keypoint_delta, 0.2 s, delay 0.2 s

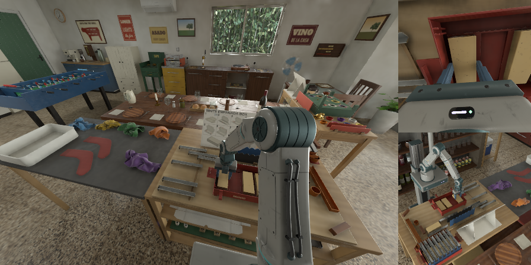R 141 654 470, 0 100 0, 97 0 -22, 55. Base. Camera 727, 0 59 81, 100 0 0

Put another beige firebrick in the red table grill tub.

R499500500487501503516500496 B500500500
